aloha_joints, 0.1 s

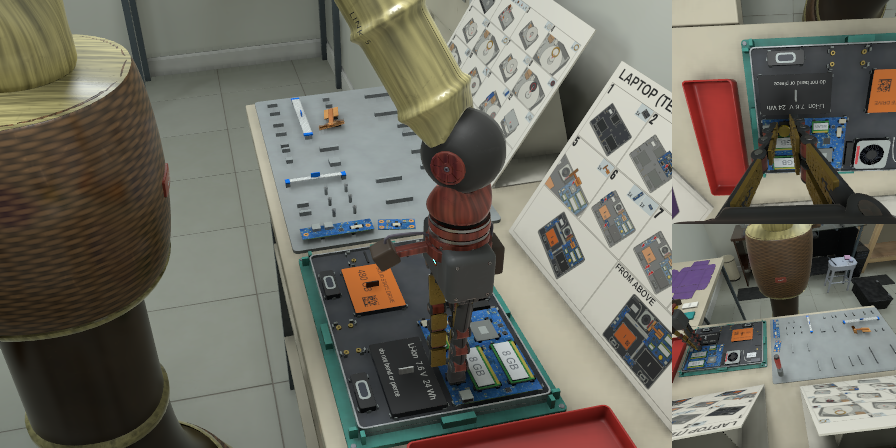R joints 36 42 38 66 0 33 -41, 558 -379 906, 0 -1 -100, -10 100 -1, 18. Torso joints 411. Camera 384 -1005 1539, 6 82 -56, 99 -10 -5
[0.623, 0.729, 0.668, 1.152, -0.005, 0.583, -0.719, 0.14, 0.411]

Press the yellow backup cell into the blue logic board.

[0.622, 0.732, 0.669, 1.151, -0.005, 0.580, -0.718, 0.10, 0.411]
